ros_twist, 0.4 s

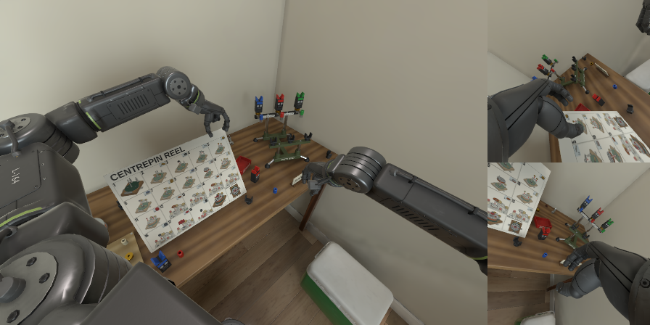R 522 44 1053, 2 2 -100, 81 59 3, 30, tips 13 18 104, 20 61 105, 5 61 105, -8 34 55, -18 32 50. L 532 374 1136, 0 -5 -100, -94 34 -2, 43, tips 13 -11 104, 20 -67 105, 5 -67 106, -8 -34 55, -18 -33 50. Base. Head 30 43. Camera 126 44 1476, 63 36 -69, 49 -87 0

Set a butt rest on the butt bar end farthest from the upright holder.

right_twist: {linear: {x: 0.000, y: 0.000, z: 0.000}, angular: {x: 0.00, y: 0.00, z: 0.00}}
right_gripper: {position: 0.031}
right_thumb: {thumb_x: 0.000, thumb_y: 0.000, thumb_z: 0.000}
right_index: {index_x: 0.000, index_y: 0.000, index_z: 0.000}
right_middle: {middle_x: 0.000, middle_y: 0.000, middle_z: 0.000}
right_ring: {ring_x: 0.000, ring_y: 0.000, ring_z: 0.000}
right_little: {little_x: 0.000, little_y: 0.000, little_z: 0.000}
left_twist: {linear: {x: 0.000, y: 0.000, z: 0.000}, angular: {x: 0.00, y: 0.00, z: 0.00}}
left_gripper: {position: 0.044}
left_thumb: {thumb_x: 0.000, thumb_y: 0.000, thumb_z: 0.000}
left_index: {index_x: 0.000, index_y: 0.000, index_z: 0.000}
left_middle: {middle_x: 0.000, middle_y: 0.000, middle_z: 0.000}
left_ring: {ring_x: 0.000, ring_y: 0.000, ring_z: 0.000}
left_little: {little_x: 0.000, little_y: 0.000, little_z: 0.000}
cmd_vel: {linear: {x: 0.243, y: -0.101}, angular: {z: -0.370}}
head: {pan: 0.00, tilt: 0.00}
